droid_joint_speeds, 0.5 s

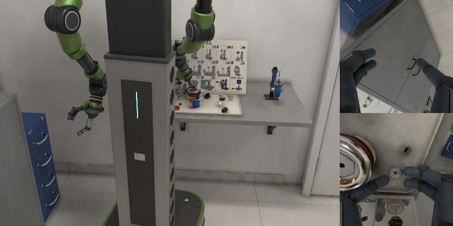R joints -36 6 58 -33 -71 -70, 391 -36 779, -7 14 -99, -47 87 16, 21, tips 0 -19 129, 12 19 131, -12 19 131. L joints -16 -46 81 5 -67 85, -82 341 784, -23 66 -72, -54 -70 -47, 72, tips 0 45 145, 12 -44 146, -12 -44 146. Torso joints 824. Base. Camera -1352 -449 1567, 86 23 -45, 26 -97 0

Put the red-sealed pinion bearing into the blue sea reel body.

[0.00, 0.05, -0.14, -0.02, 0.08, 0.05, 0.84, 0.000, 0.000, 0.000, 0.000, 0.000, 0.000, 0.000, 0.000, 0.000, 0.00, 0.00, 0.00, 0.00, 0.00, 0.00, 0.42, 0.000, 0.000, 0.000, 0.000, 0.000, 0.000, 0.000, 0.000, 0.000, 0.000, 0.000, 0.000, 0.000]
